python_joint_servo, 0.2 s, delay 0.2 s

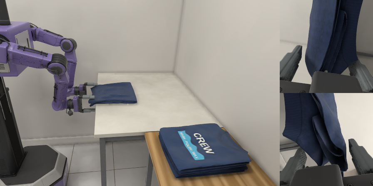R joints 78 -7 22 90 -130 -130 115, 505 -75 -8, 100 -1 0, 0 0 100, 86. L joints 82 -12 6 92 -126 -125 128, 519 145 -19, 100 -1 0, 0 0 -100, 94. Torso joints 769. Base. Camera 586 -1245 638, 17 88 -44, 98 -16 6
right.servo_j([1.368, -0.125, 0.378, 1.567, -2.269, -2.267, 2.004])
right.gripper.move(0.086)
left.servo_j([1.425, -0.202, 0.100, 1.597, -2.198, -2.189, 2.242])
left.gripper.move(0.094)
torso.move(0.769)
base.move(0.000, 0.000, 0.000)

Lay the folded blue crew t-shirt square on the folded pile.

right.servo_j([1.398, -0.116, 0.390, 1.604, -2.260, -2.280, 2.005])
right.gripper.move(0.068)
left.servo_j([1.460, -0.192, 0.121, 1.661, -2.175, -2.238, 2.263])
left.gripper.move(0.068)
base.move(0.000, 0.000, -0.001)
